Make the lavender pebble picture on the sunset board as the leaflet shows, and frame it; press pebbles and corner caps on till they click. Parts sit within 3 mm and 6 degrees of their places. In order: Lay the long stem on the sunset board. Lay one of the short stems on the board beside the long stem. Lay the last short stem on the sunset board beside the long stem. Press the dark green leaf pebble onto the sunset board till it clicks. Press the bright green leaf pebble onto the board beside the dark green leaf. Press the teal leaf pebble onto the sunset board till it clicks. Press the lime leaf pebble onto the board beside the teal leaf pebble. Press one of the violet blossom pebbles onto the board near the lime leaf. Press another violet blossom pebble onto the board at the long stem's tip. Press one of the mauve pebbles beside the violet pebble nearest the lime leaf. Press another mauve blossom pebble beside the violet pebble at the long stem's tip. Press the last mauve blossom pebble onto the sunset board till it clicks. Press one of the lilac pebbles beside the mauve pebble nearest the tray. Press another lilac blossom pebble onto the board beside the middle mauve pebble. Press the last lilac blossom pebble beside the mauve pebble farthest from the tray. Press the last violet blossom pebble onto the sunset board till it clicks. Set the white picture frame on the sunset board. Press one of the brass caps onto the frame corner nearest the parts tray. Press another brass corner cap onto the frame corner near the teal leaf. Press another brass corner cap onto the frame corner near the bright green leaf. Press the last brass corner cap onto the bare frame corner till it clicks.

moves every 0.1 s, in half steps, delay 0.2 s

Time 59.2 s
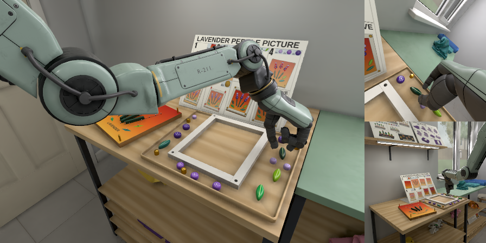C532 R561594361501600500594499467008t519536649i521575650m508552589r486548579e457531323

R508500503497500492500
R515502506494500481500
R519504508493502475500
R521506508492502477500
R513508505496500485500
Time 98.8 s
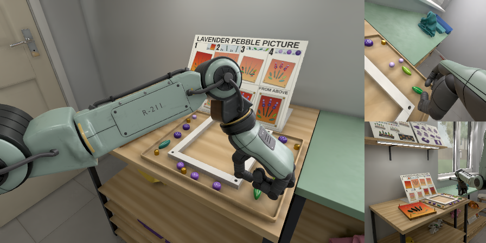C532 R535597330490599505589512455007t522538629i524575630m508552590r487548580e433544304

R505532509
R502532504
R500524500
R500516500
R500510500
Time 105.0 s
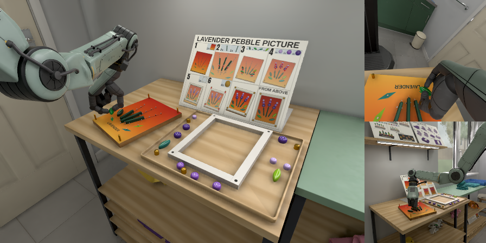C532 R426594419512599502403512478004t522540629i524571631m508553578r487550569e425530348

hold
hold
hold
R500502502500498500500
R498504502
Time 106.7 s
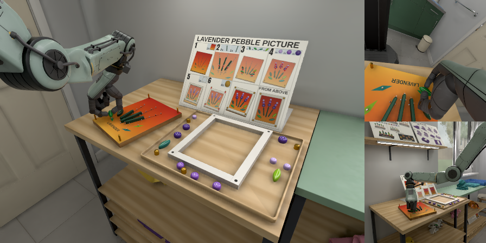C532 R425598421511599504406512469004t523539629i524571630m508553578r487550569e425529351

hold
hold
hold
R500504500t500507497i501494497
R500510500t500511495i502491495
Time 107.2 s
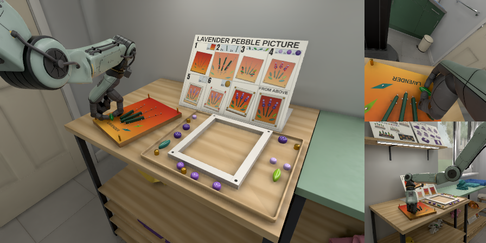C532 R425601421512599504406512468004t523539629i524571630m508553578r487550569e425529351

R500514500i502490495m500501499r500501499
R500520500
R500524498m500500498r500501499
R500526498m500500499
Ri501491497r500500499
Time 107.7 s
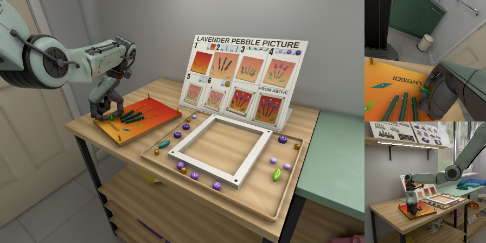C532 R425602421512599504406512469005t523539628i525571629m508554577r487551568e425528352

R502518498
R502508500
R502498500
R502494500
R502490500
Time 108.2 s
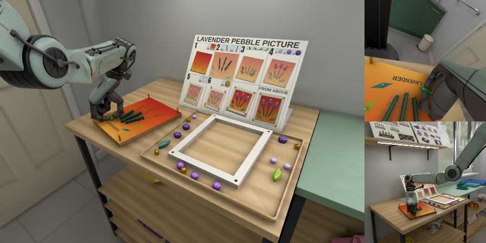C532 R425602421512599504406512468004t522539629i524570629m508554576r487551567e425528352

hold
R500492500
hold
hold
hold
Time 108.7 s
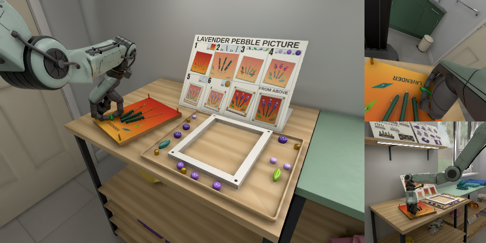C532 R425601421511599504406512468004t522540630i524571631m508554576r487551567e425529351

R500498500t501505497i501495497
Rt500500499i500499500
Rt500499500i500501500
hold
Rt500498500i500501499
Rt500497500i499504500m500499504r500499503
R500500500500500502500i499504500m500500507r500497507
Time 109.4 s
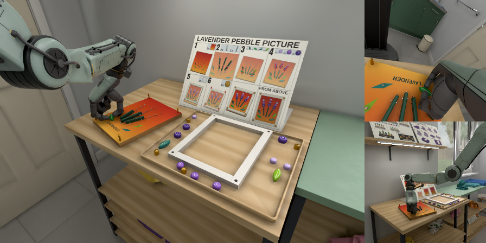C532 R425601421512599504406512468005t522539629i524572631m508554576r487551567e425528351

R500494500m500500507r500497508
R502486500497500506500i500501500m500500507r500499507
R502480500497500510500m500499506r500500505
R502474500497500510500m500500503
R502474500497500510500m500500502r500500502
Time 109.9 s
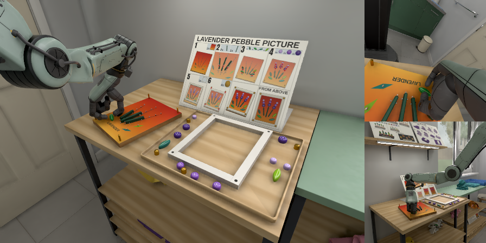C532 R425599421508600503406509468009t522536629i523576631m508553586r487548577e426527352

R502472500497500510500m500500502
R502472500497500508500
R500474500498500504500
R500478500
hold
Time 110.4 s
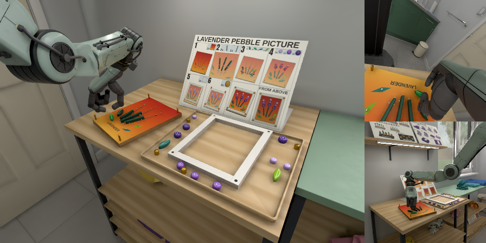C532 R425591421500600501405500468009t522536629i524576631m508553589r487548579e428526354

hold
R500500500
R500498500
hold
hold
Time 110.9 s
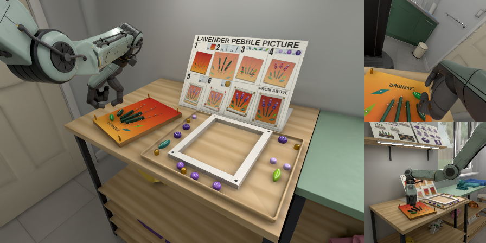C532 R425589421500600500405500468009t522536629i524576631m508553590r487548579e428526354

Rt501497504i499505506
Rt501484515i497520517
Rt501469519i496537518
Rt499460513i498536509
Rt499469503i500526499
Rt497483498i500512498
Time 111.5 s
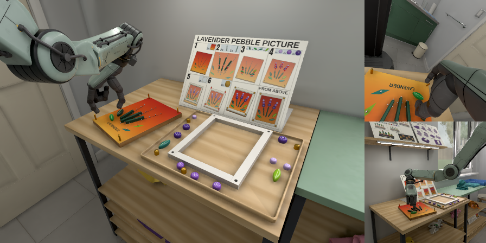C532 R425589421500600500405500468049t523512648i519608651m508553590r487548579e428526354

hold
Rt498497499
hold
Rt500506501i500493502
R504498496500506500500t500510502i500489502
R509496493500512500500t500512501i500488501
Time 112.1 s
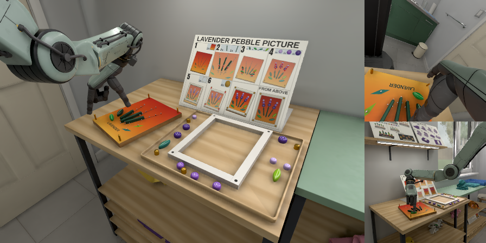C532 R425589421500600500405500468081t520489648i519624649m508553590r487548579e428526354

R517496488500518500500t500512500i500489500
R524496483500526500500t500510500i500490500
R533494477500534500500t500510500i500490500
R537494474500540500500t500510500i500490500
R539496472500542500500t500510500i500490500
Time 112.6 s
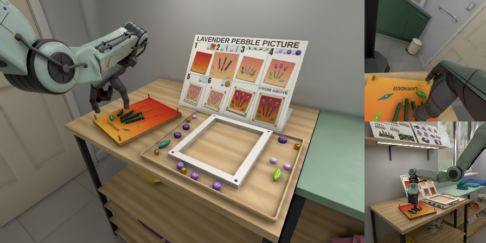C532 R431588417500600500401500489053t520507649i520604650m508553590r487548579e430531346

R539496470500540500500t500510500i500490500
R541496470500540500500t500510500i500489500
R543496471500542500500t500509500i500489500
R546496469500542500500t500509500i501489500
R546498467500540500500t500510500i501494500
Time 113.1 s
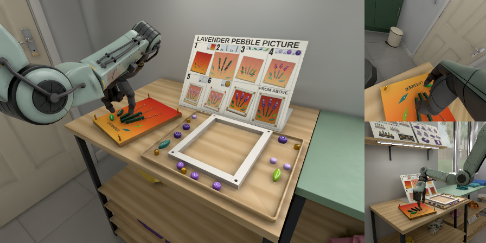C532 R442586409500600500405500530028t520523649i520587650m508553590r487548579e431538331

R548500465500540500500t500509500i501495500
R552500461500540500500t500502499i500494499m500500499r500500499
R557500460500540500500t500500499i500498500m499500500r500500501
R561502458498540498500m499500500
R565504455498538498500t500504500i500497500m500500499r500500499
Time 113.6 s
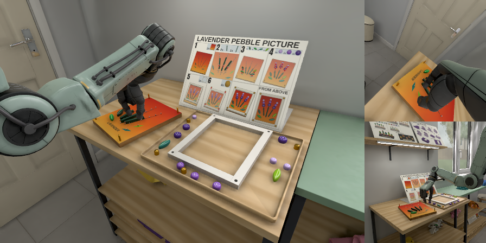C532 R457586399499600501424499565015t520531648i521577650m508553589r487548579e430542318

R570508451500536498500t500500501i499500500m501500500r500500499
R570512451500530498500
R566516453498524500500t500501500i500502500m500500501r500500501
R554522462498516500500
R541524472500508498500
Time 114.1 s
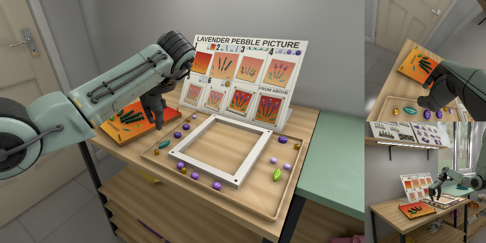C532 R474588387500600501446499584014t519532649i520578650m508553589r487548579e429544310

R526522483498504498500
R513516491
R504510496
R502506498
R500504500
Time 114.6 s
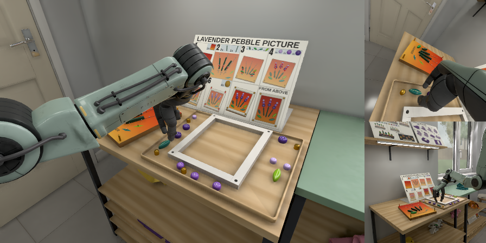C532 R482593381500600500452500588013t520534648i521578650m508553590r487549580e431544309

R500502500
R500502500
hold
hold
hold
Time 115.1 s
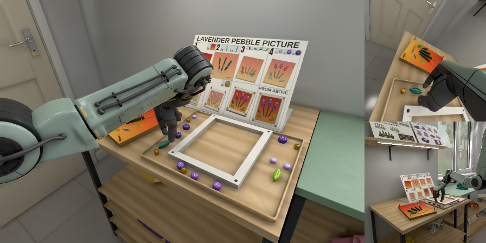C532 R482594381500600500452500588012t520534648i521578650m508553590r487549580e431544309

R494500495496500498500
R491502489492500495500
R489502487491500493500
R489504487491500493500
R493510493494500497500
R498514498
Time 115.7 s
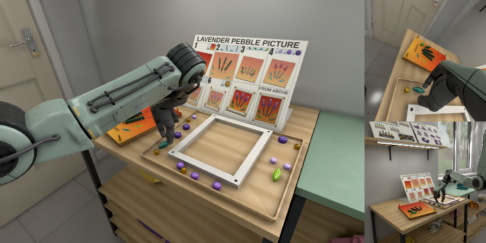C532 R481595378504600494452507587012t520534648i521578650m508553590r487549580e429544308

R500512500
R502510500
R502506498
R505500494
R507500493
